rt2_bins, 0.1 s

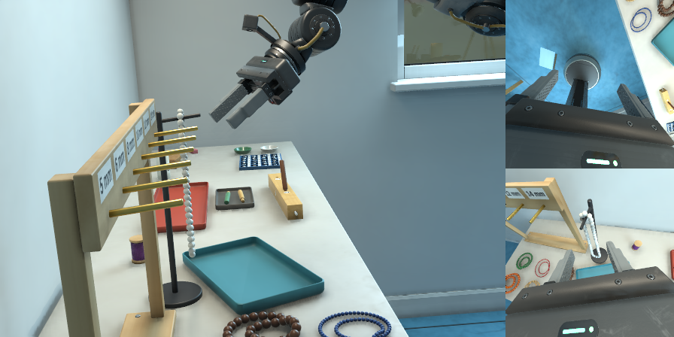R 632 -471 294, 75 -31 -58, -37 -93 2, 60. L 458 -5 413, 0 0 -100, 0 -100 0, 110. Camera 1319 214 443, -71 -66 -24, -67 74 -6

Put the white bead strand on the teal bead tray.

0 132 127 126 127 123 128 116 128 128 128 128 128 128 0
